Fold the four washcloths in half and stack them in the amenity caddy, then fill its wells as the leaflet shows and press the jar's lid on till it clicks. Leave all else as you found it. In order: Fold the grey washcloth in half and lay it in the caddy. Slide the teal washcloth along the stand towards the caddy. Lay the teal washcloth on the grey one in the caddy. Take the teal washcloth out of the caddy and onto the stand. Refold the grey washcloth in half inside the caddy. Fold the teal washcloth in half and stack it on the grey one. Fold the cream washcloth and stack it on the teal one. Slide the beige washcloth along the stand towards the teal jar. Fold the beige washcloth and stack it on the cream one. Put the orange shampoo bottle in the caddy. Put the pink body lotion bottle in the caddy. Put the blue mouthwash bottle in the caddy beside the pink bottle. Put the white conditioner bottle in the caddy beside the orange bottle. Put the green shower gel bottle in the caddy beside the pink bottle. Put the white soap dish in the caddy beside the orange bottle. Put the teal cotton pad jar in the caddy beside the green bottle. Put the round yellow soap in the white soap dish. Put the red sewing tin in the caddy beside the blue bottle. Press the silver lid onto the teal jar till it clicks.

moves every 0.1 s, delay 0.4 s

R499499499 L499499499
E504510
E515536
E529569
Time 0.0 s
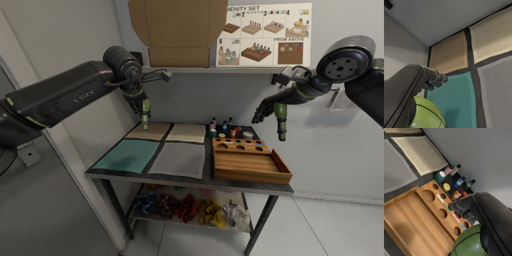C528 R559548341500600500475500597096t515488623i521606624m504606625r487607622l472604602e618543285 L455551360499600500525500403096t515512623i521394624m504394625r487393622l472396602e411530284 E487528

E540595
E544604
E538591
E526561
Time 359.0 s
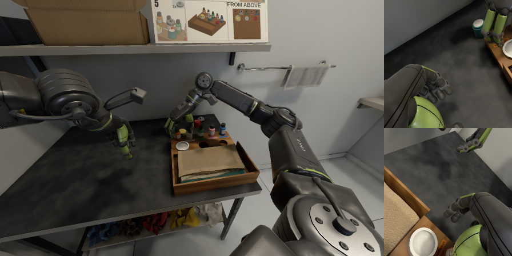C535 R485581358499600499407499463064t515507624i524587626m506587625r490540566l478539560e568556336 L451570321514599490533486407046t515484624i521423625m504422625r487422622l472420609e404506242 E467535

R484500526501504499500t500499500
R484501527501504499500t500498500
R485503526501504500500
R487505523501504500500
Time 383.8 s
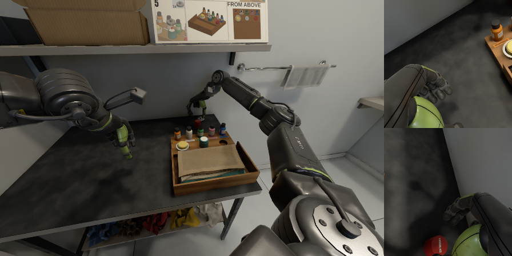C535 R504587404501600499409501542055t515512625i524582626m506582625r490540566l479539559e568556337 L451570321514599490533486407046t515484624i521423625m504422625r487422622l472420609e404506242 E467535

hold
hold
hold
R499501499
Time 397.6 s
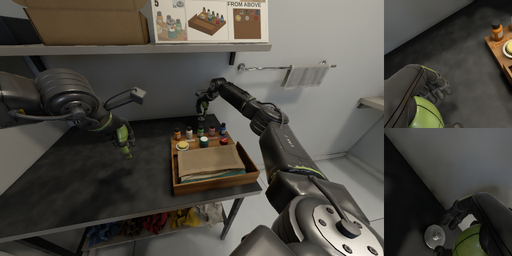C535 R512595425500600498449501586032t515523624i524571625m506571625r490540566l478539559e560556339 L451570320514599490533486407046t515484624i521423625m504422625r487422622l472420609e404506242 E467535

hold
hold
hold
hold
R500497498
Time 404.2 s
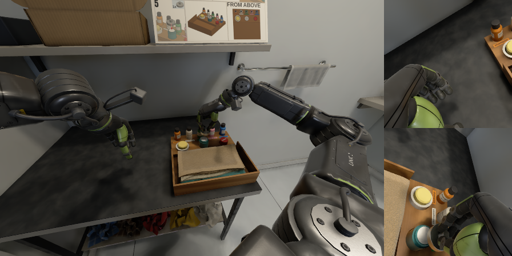C535 R513581361497600504402496519004t516539624i524557625m506558625r490543556l478541551e598554318 L450570321514599490533486407046t515484624i521423625m504422625r487422622l472420609e403506242 E467535

hold
hold
R498499498
hold
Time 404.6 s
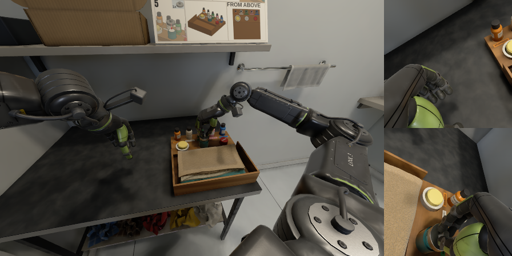C535 R513585359497600504401496514004t516539624i524557625m506558625r490543556l478541551e599555317 L450570321514599490533486407046t515484624i521423625m504422625r487422622l472420609e403506242 E467535

R498500498
R499501498
R499502498
R500501499
R500500499
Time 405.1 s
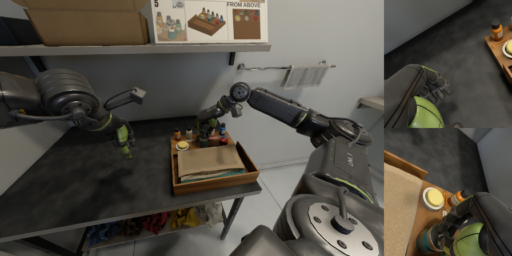C535 R512585359497600504401496514004t516539624i524557625m506558625r490543556l478541551e599555317 L450570321514599490533486407046t515484624i521423625m504422625r487422622l472420609e403506242 E467535

hold
hold
hold
R500500499
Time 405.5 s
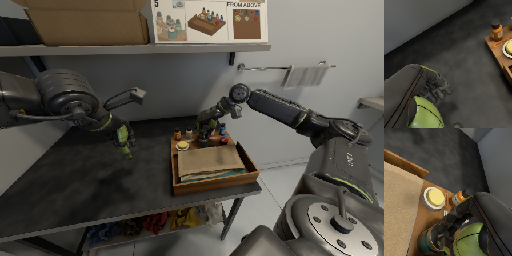C535 R512586359497600504401496514004t516539624i524557625m506558625r490543556l478541551e599555317 L450570321514599490533486407046t515484624i521423625m504422625r487422622l472420609e403506242 E467535

hold
R500501498
R500501498
R500501499t501517493
R499500499
hold
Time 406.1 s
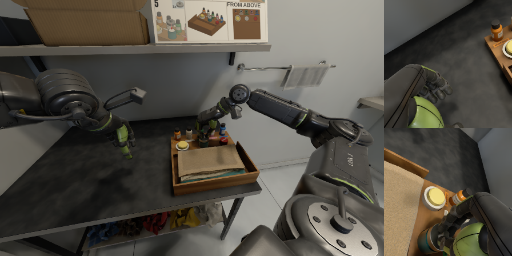C535 R512586359497600504401496514004t516539624i524557625m506558625r490543556l478541551e599555317 L450570321514599490533486407046t515484624i521423625m504422625r487422622l472420609e403506242 E467535

hold
hold
R500500499
R500502499
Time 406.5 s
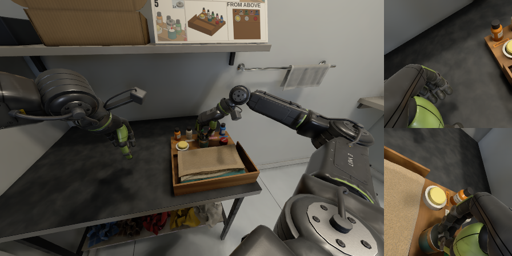C535 R512587359497600504401496514004t515539624i524557625m506558625r490543556l478541551e599555317 L450570321514599490533486407046t515484624i521423625m504422625r487422622l472420609e403506242 E467535

R500503499
R500504499
R500506499
R500507499
R500508499
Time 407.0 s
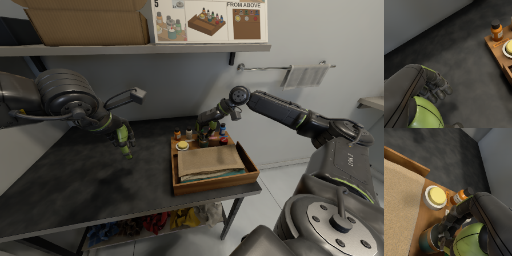C535 R512588359496600504401496514004t515539624i524556625m506558625r490543556l478541551e599555317 L450570321514599490533486407046t515484624i521423625m504422625r487422622l472420609e403506242 E467535

R499508499
hold
hold
R500505499
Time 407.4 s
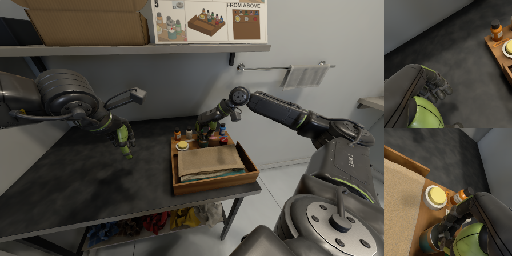C535 R512588359496600504401495514004t515538624i524556625m506558625r490543556l478541551e599555317 L450570321514599490533486406046t515484624i521423625m504422625r487422622l472420609e403506243 E467535

R500502499
R499499499
R499497499
R499495499
R499494499
R500495498
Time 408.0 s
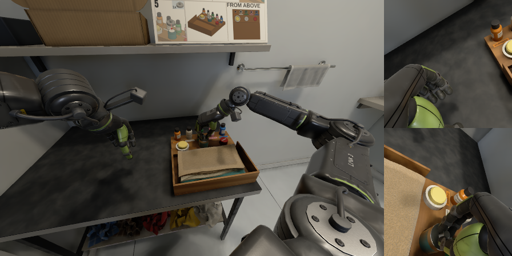C535 R512588359496600504401496514004t515538624i524556625m506558625r490543556l478541551e599555317 L451570321514599490533486407046t515484624i521423625m504422625r487422622l472420609e404506242 E467535

hold
R500498499
hold
hold
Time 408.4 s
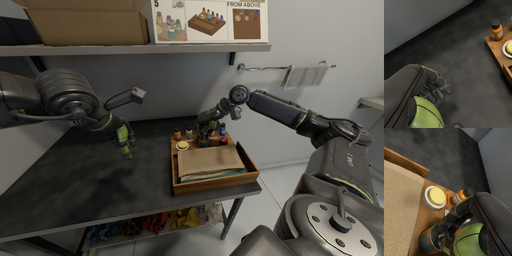C535 R512587359497600504401496514004t515538624i524556625m506558625r490543556l478541551e599555317 L450570321514599490533486407046t515484624i521423625m504422625r487422622l472420609e403506242 E467535

hold
R499500498
R500501498
R500502499
R500502499
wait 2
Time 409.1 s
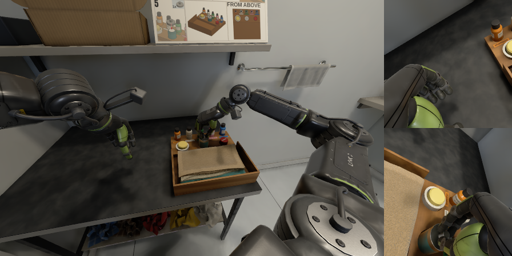C535 R512587359497600504401496514004t515538624i524556625m506558625r490543556l478541551e599555317 L450570321514599490533486407046t515484624i521423625m504422625r487422622l472420609e403506242 E467535

hold
hold
Rt502513496i498493498m500493497
Rt501504499i499498499m500497499
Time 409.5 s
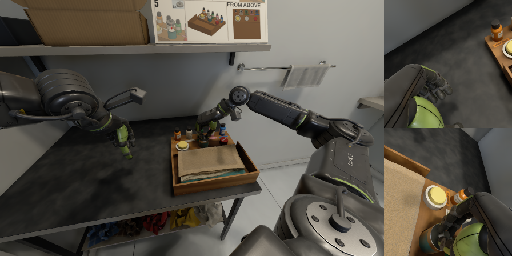C535 R512588359497600504401496514004t515538624i524556625m506558625r490543556l478541551e599555317 L450570321514599490533486407046t515484624i521423625m504422625r487422622l472420609e403506242 E467535

Rt500499500i500501500m500501500
Rt500497500i500503500m500503500
R499499499t500496500i500505500m500505500
Rt500485500i501512500m500514500r500498504l500500503
Rt500484500i500513500m500513500r500499504l500499503
Rt500484500i500509500m500507500r500498507l501498506
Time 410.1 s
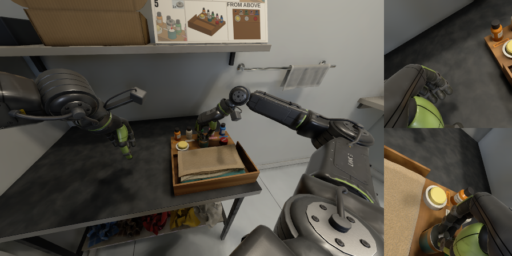C535 R512588359497600504401496514007t515537624i524558625m506559625r490543556l478541551e599555317 L450570321514599490533486407046t515484624i521423625m504422625r487422622l472420609e403506242 E467535

Rt500494500r500500504l500499504
Rt500501500r500500504l500500503
Rr500500502l500500502
Rr500500502
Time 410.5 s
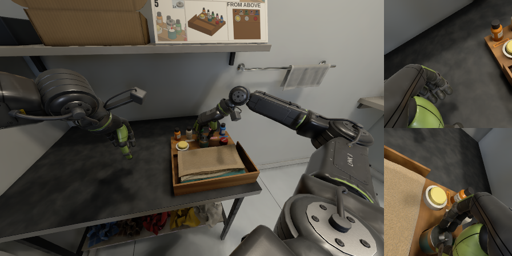C535 R512588359497600504401496514033t515523624i524570625m506572625r490542559l478541554e599555317 L450570321514599490533486407046t515484624i521423625m504422625r487422622l472420609e403506242 E467535

R500497499t500498500i500504500m500504500
R500489499500500499500r500499501l501500501
R500479498499501499500t500494500i500507500m500507500r500499501
R503469496498502498500t500491500i500509500m500509500
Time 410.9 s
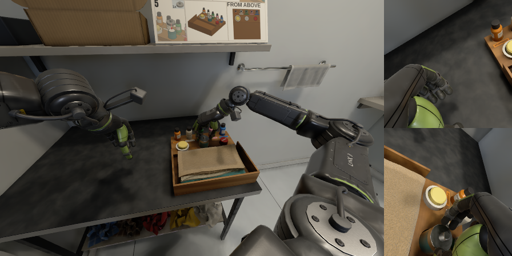C535 R512588359497600504401496514035t515521624i524571625m506571625r490541564l478540558e599555317 L450570321514599490533486407046t515484624i521423625m504422625r487422622l472420609e403506242 E467535

R508464493498504498500t500494500i500505500m500505500r500500501l500499501e499491501 Le501500501
R516465488498506499500t500487500i500512500m500512500
R523468483498507499500t500495500i500504500m500504500
R527474481499508499500t500485500i500514500m500514500
